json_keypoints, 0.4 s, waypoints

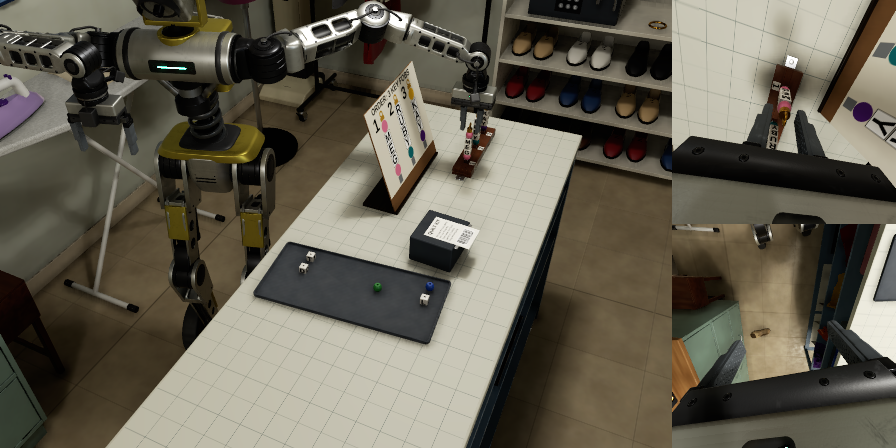R 356 -69 332, 0 0 -100, 0 100 0, 110. L -138 729 143, 0 0 -100, -22 -98 0, 30. Base. Camera 1460 680 1113, -75 -16 -64, -18 98 -4
{"right": {"points": [356.5, -69.4, 451.9, 356.5, -134.4, 331.9, 356.5, -4.4, 331.9]}, "left": {"points": [-138.4, 728.7, 263.0, -143.7, 704.2, 143.0, -132.9, 753.3, 143.0]}, "base": [0.0, 0.0, 0.000]}

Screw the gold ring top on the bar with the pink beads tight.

{"right": {"points": [356.9, -68.7, 451.8, 356.9, -133.7, 331.8, 356.9, -3.7, 331.8]}, "left": {"points": [-138.4, 728.7, 264.9, -126.3, 706.7, 144.9, -150.6, 750.8, 144.9]}}
